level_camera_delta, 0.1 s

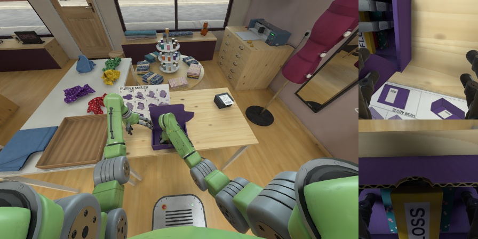R -62 758 380, 0 100 1, -99 0 -12, 126, tips 18 -71 146, 18 71 146, -18 70 147, -18 -71 147. L -241 636 416, 26 97 4, -96 26 -12, 126, tips 19 71 147, 18 -71 146, -18 -65 148, -18 71 147. Base. Camera 773, 0 79 61, 100 0 0

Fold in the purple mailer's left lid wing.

R501505500499500500497t500503501i500500501m500501500r500501500 L528501515499501499500t500500500i500499500m500494498r500500500 B500500500
